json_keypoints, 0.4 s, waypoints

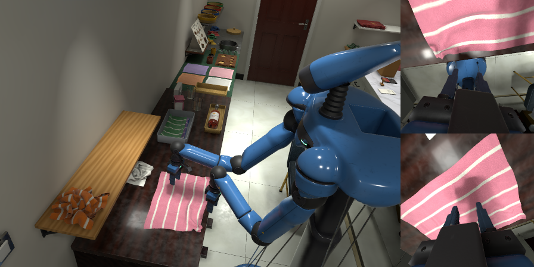R 615 -215 88, 3 0 -100, -33 -94 -1, 42. L 390 -74 87, 3 0 -100, -33 -94 -1, 42. Base. Camera 363 967 1247, 9 -82 -57, -98 -17 7
{"right": {"points": [611.1, -214.8, 208.1, 625.1, -185.8, 88.4, 604.5, -244.1, 87.9]}, "left": {"points": [386.8, -74.6, 207.3, 380.1, -103.6, 87.0, 400.7, -45.0, 87.7]}, "base": [0.0, 0.0, 0.000]}

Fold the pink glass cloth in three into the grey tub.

{"right": {"points": [623.1, -190.4, 206.5, 635.7, -161.9, 86.5, 611.1, -218.7, 86.4]}, "left": {"points": [385.3, -84.0, 205.5, 372.7, -112.3, 85.5, 397.8, -55.5, 85.5]}, "base": [0.1, 0.0, 0.000]}
